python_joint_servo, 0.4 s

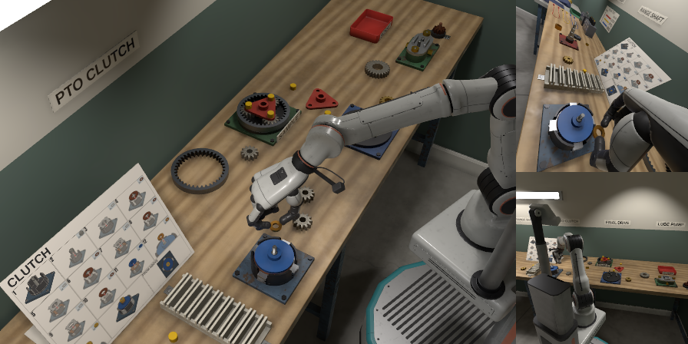R joints -57 11 98 3 40 -32, 361 561 109, 1 0 -100, 34 94 0, 12, tips 25 42 155, 25 86 157, 9 64 89, -14 60 80, -31 60 72. Torso joints 399. Base. Camera -320 1146 1275, 54 -42 -73, -62 -79 0
arm.servo_j([-1.001, 0.192, 1.715, 0.049, 0.705, -0.557])
arm.gripper.move(0.012)
arm.move_thumb(0.025, 0.042, 0.155)
arm.move_index(0.025, 0.086, 0.157)
arm.move_middle(0.009, 0.064, 0.089)
arm.move_ring(-0.014, 0.060, 0.080)
arm.move_little(-0.031, 0.060, 0.072)
torso.move(0.399)
base.move(0.000, 0.000, 0.000)

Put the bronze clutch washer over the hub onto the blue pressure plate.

arm.servo_j([-1.032, 0.322, 1.556, 0.168, 0.762, -0.760])
arm.gripper.move(0.000)
arm.move_thumb(0.026, 0.059, 0.148)
arm.move_index(0.028, 0.071, 0.149)
arm.move_ring(-0.014, 0.060, 0.079)
arm.move_little(-0.030, 0.059, 0.073)
